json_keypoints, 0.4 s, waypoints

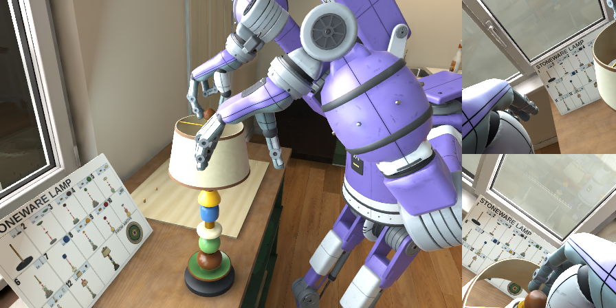R 480 5 485, 0 0 -100, 81 -59 0, 23, tips 13 26 125, 24 64 126, 5 65 125, -10 42 56. L 493 230 482, 0 0 -100, -91 42 0, 96, tips 15 12 123, 21 -106 124, 4 -106 125, -13 -107 122. Base. Camera 675 669 722, -31 -84 -44, -94 34 3
{"right": {"points": [479.7, 4.8, 604.8, 462.6, 17.7, 484.8, 497.6, -7.9, 484.9], "thumb": [13.1, 26.5, 124.6], "index": [23.8, 64.4, 125.8], "middle": [5.5, 65.2, 125.3], "ring": [-9.9, 42.0, 55.8]}, "left": {"points": [492.7, 230.0, 601.9, 440.3, 254.2, 481.8, 545.5, 205.5, 482.0], "thumb": [15.1, 12.0, 123.1], "index": [21.1, -105.7, 124.2], "middle": [4.0, -106.2, 125.3], "ring": [-12.5, -106.9, 121.5]}, "base": [0.0, 0.0, 0.000]}

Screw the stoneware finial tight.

{"right": {"points": [480.1, 5.0, 603.9, 453.8, 0.3, 484.1, 504.8, 10.2, 483.8], "thumb": [13.3, 22.3, 124.6], "index": [23.8, 68.8, 125.7], "middle": [5.5, 69.8, 125.2], "ring": [-10.0, 41.5, 55.7]}, "left": {"points": [492.9, 229.9, 601.7, 440.5, 254.0, 481.6, 545.8, 205.4, 481.9]}}
